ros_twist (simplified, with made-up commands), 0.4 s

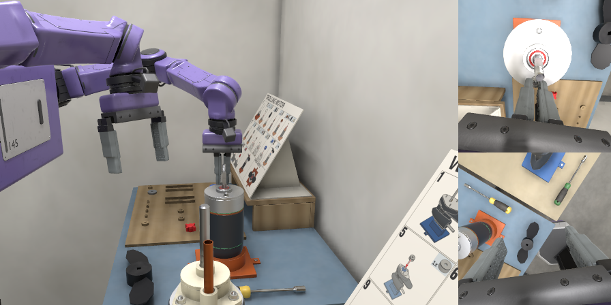R 414 -146 335, 13 -11 -98, -63 -77 0, 94. L 553 106 215, 0 0 -100, -100 -4 0, 10. Base. Camera 598 -827 535, -3 97 -26, 100 3 0

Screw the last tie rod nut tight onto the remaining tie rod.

right_twist: {linear: {x: 0.000, y: 0.000, z: 0.000}, angular: {x: 0.00, y: 0.00, z: 0.00}}
right_gripper: {position: 0.094}
left_twist: {linear: {x: 0.013, y: -0.007, z: 0.000}, angular: {x: 0.00, y: 0.00, z: -1.51}}
left_gripper: {position: 0.008}
cmd_vel: {linear: {x: 0.000, y: 0.000}, angular: {z: 0.000}}
